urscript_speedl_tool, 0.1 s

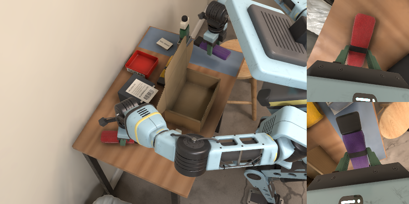R 188 1099 980, 1 100 0, 62 -1 78, 51. L -200 1164 595, -21 98 1, 7 1 100, 51. Base. Camera 1944, -6 84 54, 100 7 0

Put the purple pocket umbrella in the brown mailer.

speedl(in_tool([-0.105, -0.180, -0.090, -0.06, -0.03, 1.11]), a=5) # right
rq_move(159) # right
speedl(in_tool([0.000, 0.000, 0.000, 0.00, 0.00, 0.00]), a=5) # left
rq_move(159) # left
set_base([0.000, 0.000, 0.00])
